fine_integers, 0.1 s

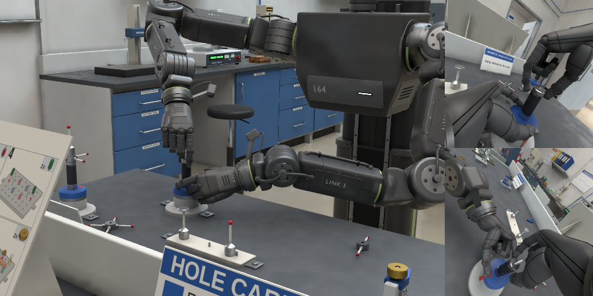R 502 -159 110, 0 0 -100, 71 70 0, 13, tips 6 21 105, 19 55 105, 6 38 60, -8 34 54, -18 34 48. L 499 -152 55, -11 -91 -41, -99 13 -2, 23, tips 18 -16 105, 17 -64 105, 5 -38 53, -8 -36 48, -18 -35 43. Base. Camera 1348 604 416, -76 -60 -24, -62 78 1
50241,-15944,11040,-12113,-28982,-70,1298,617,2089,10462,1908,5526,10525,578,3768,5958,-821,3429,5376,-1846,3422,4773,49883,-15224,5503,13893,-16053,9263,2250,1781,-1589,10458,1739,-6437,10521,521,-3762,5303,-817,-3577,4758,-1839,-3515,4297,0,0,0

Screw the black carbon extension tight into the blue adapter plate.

50355,-16008,10954,-12109,-28967,-72,271,17,2889,10462,2508,4826,10425,577,3763,5961,-825,3427,5387,-1831,3423,4777,49826,-15408,4425,14043,-16048,8944,713,1281,-2284,10347,1344,-5730,10419,519,-3767,5374,-822,-3584,4751,-1815,-3521,4285,-12,6,-1
